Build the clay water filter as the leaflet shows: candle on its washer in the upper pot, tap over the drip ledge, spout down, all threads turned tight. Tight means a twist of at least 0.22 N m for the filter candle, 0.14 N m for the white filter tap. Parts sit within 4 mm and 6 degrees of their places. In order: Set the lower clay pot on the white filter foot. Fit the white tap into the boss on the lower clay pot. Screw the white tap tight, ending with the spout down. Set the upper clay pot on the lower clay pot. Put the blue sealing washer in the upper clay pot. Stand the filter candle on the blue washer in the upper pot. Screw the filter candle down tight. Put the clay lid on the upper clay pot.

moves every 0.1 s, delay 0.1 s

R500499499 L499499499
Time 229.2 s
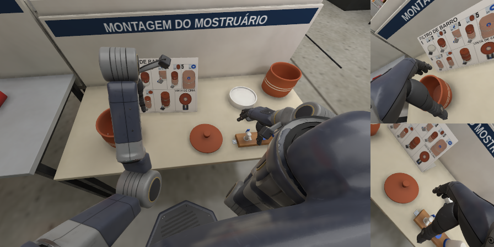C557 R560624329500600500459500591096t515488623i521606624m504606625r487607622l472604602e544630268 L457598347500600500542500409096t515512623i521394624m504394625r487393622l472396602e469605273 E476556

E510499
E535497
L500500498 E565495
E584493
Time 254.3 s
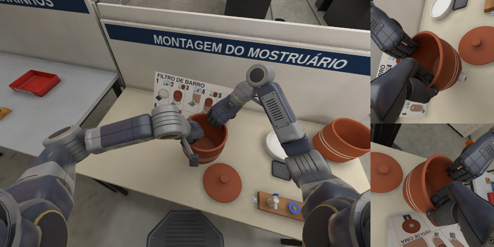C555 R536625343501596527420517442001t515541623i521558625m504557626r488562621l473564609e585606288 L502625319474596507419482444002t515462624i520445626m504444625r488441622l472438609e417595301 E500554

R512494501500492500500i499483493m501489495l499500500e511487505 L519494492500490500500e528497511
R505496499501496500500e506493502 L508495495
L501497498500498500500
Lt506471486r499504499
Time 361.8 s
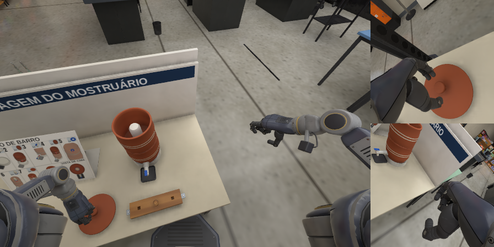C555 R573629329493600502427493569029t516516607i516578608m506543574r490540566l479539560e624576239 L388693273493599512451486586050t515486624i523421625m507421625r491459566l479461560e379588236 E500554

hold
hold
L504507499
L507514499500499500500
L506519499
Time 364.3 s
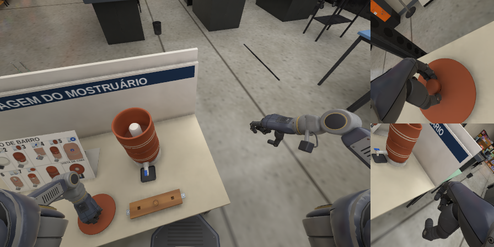C555 R573628329493600502427493569029t516516607i516578608m506543574r490540566l479539560e624575239 L390707273493599512450486586030t515478625i523433625m507434625r491459566l479461560e384597241 E500554

Li500505500m500499500
Lt501492499i500503499m500503499
Lt502481496i499507498m499508497r499500497l500499498
Lt502472492i498512496m499513495l501500497
Lt503472491i498514495m499513494l501499497
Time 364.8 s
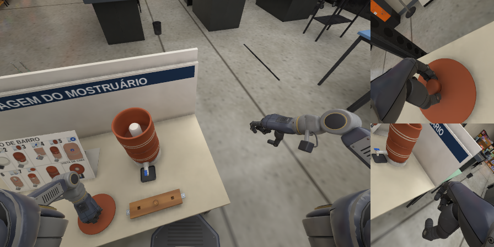C555 R573628329493600502427493569029t516516607i516578608m506543574r490540566l479539560e624575240 L390707273493599512450486586025t515476624i524435625m506436625r490459565l478461559e384597241 E500554

Lt503471490i498516494m499514494r500500497l501499497
Li498516495
Li498515495r500500497l500500498
Lr500500497l500500498
hold
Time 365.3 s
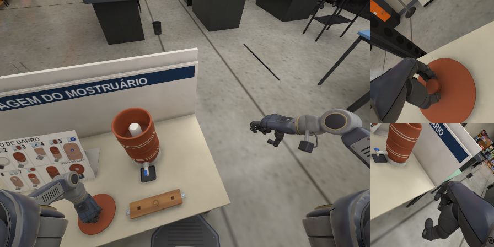C555 R573628329493600502427493569029t516516607i516578608m506543574r490540566l479539560e624575239 L390707273493599512450486586023t514475624i524437625m505437625r490459561l479460555e384597241 E500554

L500499499i498513496r500499497l500499498
L500493499
L500484500
L501469501500499500500i498515495r500499498l500499498
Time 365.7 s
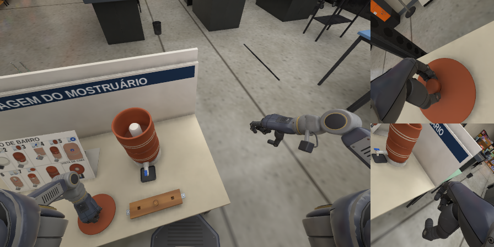C555 R573628329493600502427493569029t516516607i516578608m506543574r490540566l479539560e624575239 L390706273493599512450486586023t515475624i524436625m505437625r490459558l478459553e384597240 E500554

L503453503500498500500
L507442508500496500500e486469490
L511437514500493500500e487468494
L513436518500492500500e489471496
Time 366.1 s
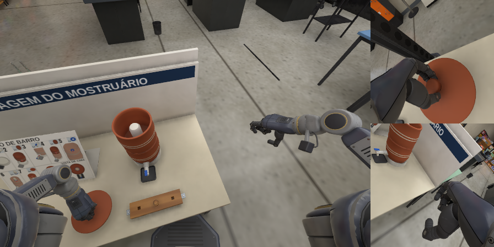C555 R573628329493600502427494569029t516516607i516578608m506543574r490540566l479539560e624575239 L392689275493599511447486584023t515475624i524436625m505437625r490458556l478458551e379587236 E500554

L513436519500491500500e491474499
L514437521501491500500e493477502
L516439523501490500500e494479506
L518441525500489500500e494479513
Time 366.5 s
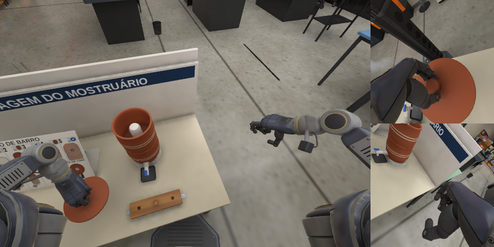C555 R573629329493600502427494569029t516516607i516578608m506543574r490540566l479539560e624575239 L397661284491599510437486576023t515475624i524436625m505437625r490458556l478458551e375575234 E500554

L519442528500488500500e494479516
L521444531501487499500e496482521
L522447533501485500500e497483523
L524452537500484500500e499485532
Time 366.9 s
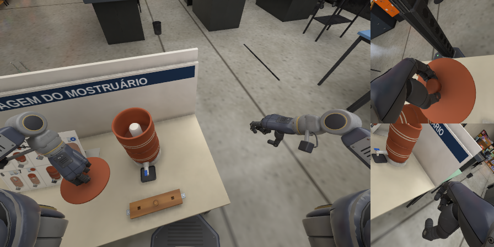C555 R573628329493600502427493569029t516516607i516578608m506543574r490540566l479539560e624575239 L405636297490599509424486563023t515475624i524436625m505437625r490458556l478458551e372566241 E500554

L527458542500483500500e501486538
L531465547501481500500e504489541
L533473550501480500500e507489543
L534484552501480500500e511494545
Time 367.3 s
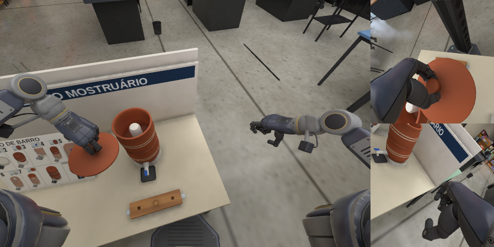C555 R573629329493600502427494569029t516516607i516578608m506543574r490540566l479539560e624576239 L417618315487599505410486541023t515475624i524436625m505437625r490458556l478458551e373560257 E500554

L534493553501480500500e515498546
L534501553501481500500e519501546
L531506549501483500500e521504542
L525507539501488500500e519503533
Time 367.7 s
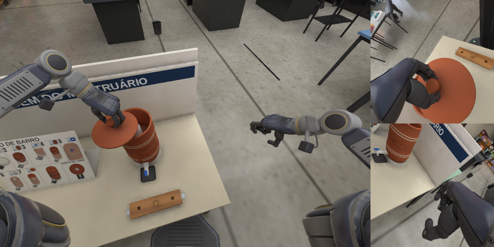C555 R573629328493600502427494569029t516516607i516578608m506543574r490540566l479539560e624575239 L432615339486599501402486513023t515475624i524436625m505437625r490458556l478458551e379558277 E500554

L517507526501492500500e514502522
L507503512e507502510
Le503501504
hold
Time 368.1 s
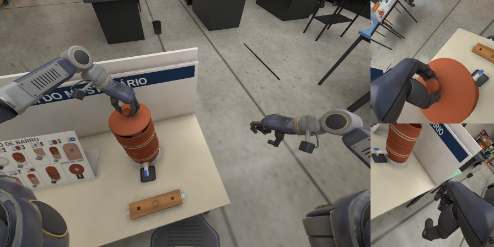C555 R573628328493600502428493569029t516516607i516578608m506543574r490540566l479539560e623575238 L439618351487599500401487500023t514475624i524436625m505437625r490458556l478458551e385559287 E500554

hold
Lt502473491m501514494r500499500
hold
L501501499
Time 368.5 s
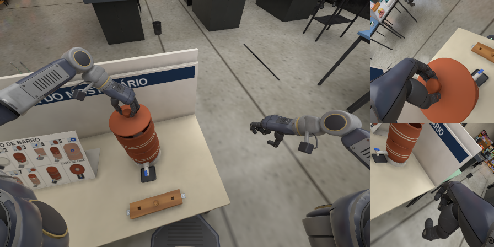C555 R573629328493600502427493569029t516516607i516578608m506543574r490540566l479539560e624576238 L439619352487599500401487500023t514475624i524436625m505437625r490458556l478458551e385561287 E500554

L501506499501500501500
L501509499
L500509498500500501500e502502503
L500507498e502502503
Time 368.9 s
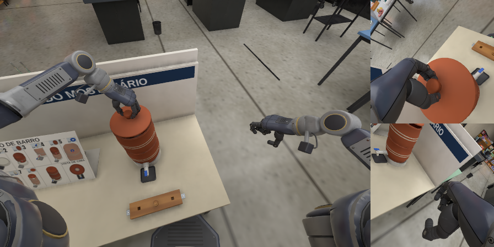C555 R573629328493600502427493569029t516516607i516578608m506543574r490540566l479539560e623576238 L439622352486599501401486500023t514475624i525436625m507437625r490457556l478458551e385562287 E500554

L500505499e502504502
L501503499e501503500
Le501500501
hold
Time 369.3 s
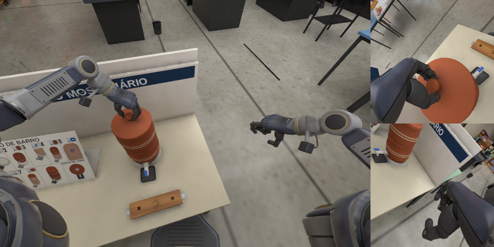C555 R573629328493600502427493569029t516516607i516578608m506543574r490540566l479539560e624576238 L439626352485599500401485500023t514475624i525437625m507437625r490457556l478458551e386563288 E500554

Lt503472491i496515495
hold
Lt503474492i497515495m499514494
L499500499t502487497i499507498m500507497
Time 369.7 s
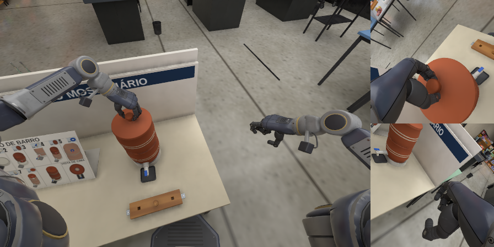C555 R573629328493600502427493569029t516516607i516578608m506543574r490540566l479539560e623576238 L440626352485599500401485500023t514475624i523436625m507437625r490457556l478458551e386563288 E500554

Lt501500500i501500500m500499500
L499500498t500501500i501498500m500498500
Lt500502500i501497500m500497500
Lt500503499i500496500m500496500
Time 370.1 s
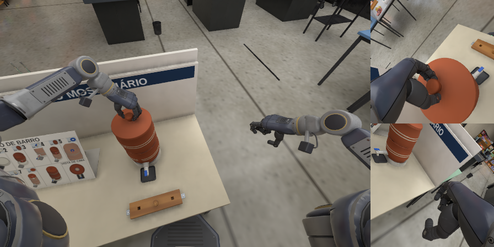C555 R573629328493600502427493569029t516516607i516578608m506543574r490540566l479539560e623576239 L439626352485599501401485500027t514477625i524435625m507435625r490457556l478458551e385563288 E500554

Lt500507499i500490500m500489500r500501502l500501502
Lt500506500i500487500m500486500r500501504l500501503
Li499487500m500487500r500503505l501502506
Lt501501500i499490500m499491499r500501506l500501504
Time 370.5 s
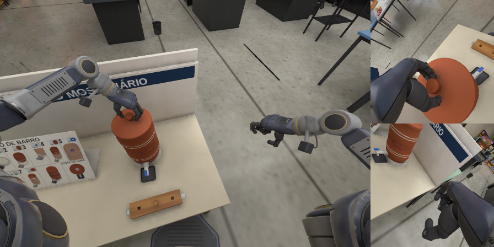C555 R573629329493600502427493569029t516516607i516578608m506543574r490540566l479539560e623576239 L439626352485599501401485500043t514483624i524425625m507425625r490458559l478459553e385563288 E500554

L500500499t501499500m499494500
L500494499m499497500r500500504l500500502
L500483499i500499501m500503501
L500474498i500504500m501506500r500500502e498485499
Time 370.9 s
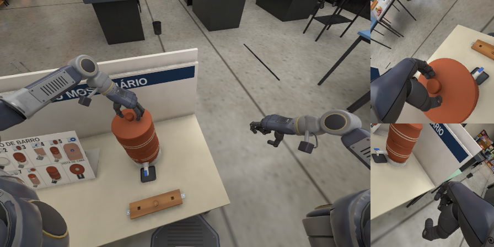C555 R573629328493600502427493569029t516516607i516578608m506543574r490540566l479539560e623576239 L439624352485599500401485500050t515483624i523418625m506418625r490460564l478460557e385563288 E500554

L499470498t500504500i500502500m501502500l501501502e498481499
L495475491501500499500t500513500i501492500m500490500l501500501
L490486480502500498500t500520500i501482500m500481500l501500501
L482495467505500497500t500523499i500477499m500475500l500500501
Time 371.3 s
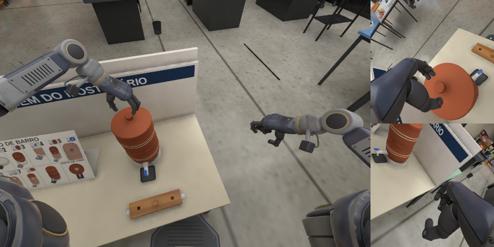C555 R573628328493600502428493569029t516516607i516578608m506543574r490540566l479539560e623575238 L438612350486599502401486500059t515490624i524415625m506416625r490459566l479461559e383556286 E500554

L475500455508500496500t500519499i500483499m500481500e474508444
L472501449509500495500e476510431
L473501448508500495500e484514429
L478501457506500497500e492512440
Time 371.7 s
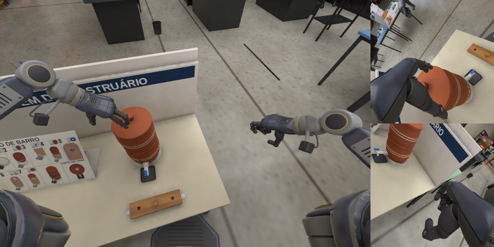C555 R573628328493600502427493569029t516516607i516578608m506543574r490540566l479539560e624576239 L428613331492599514400492498096t515512623i524394624m506394625r490459566l479461560e374560262 E500554

L485501469504500498500
L492501483
hold
L499500499
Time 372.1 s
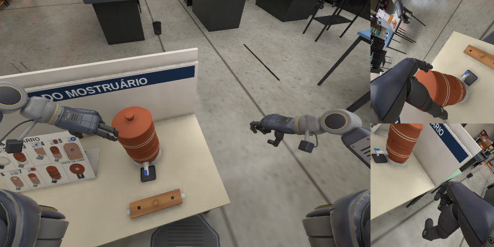C555 R573628329493600502427493569029t516516607i516578608m506543574r490540566l479539560e624575240 L422613320495598519400495498096t515512623i524395624m506393625r490459566l479461560e372564242 E500554

L499500499500500500500
hold
hold
hold
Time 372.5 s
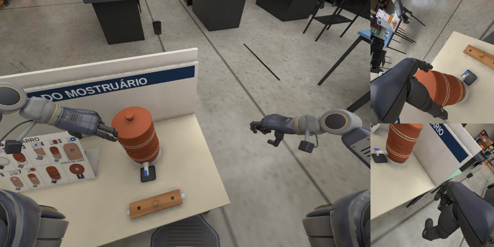C555 R573628329493600502427493569029t516516607i516578608m506543574r490540566l479539560e624575239 L422613320495598519400495498096t515512623i524395624m506393625r490459566l479461560e372564242 E500554

hold
hold
hold
hold
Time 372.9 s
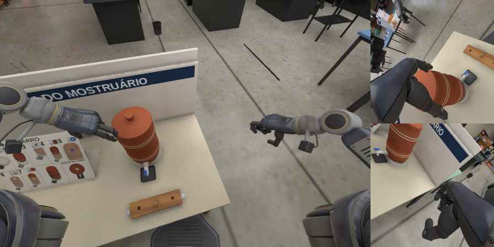C555 R573628329493600502427493569029t516516607i516578608m506543574r490540566l479539560e624575239 L422613320495598519400495498096t515512623i524395624m506393625r490459566l479461560e372564242 E500554

hold
hold
hold
hold
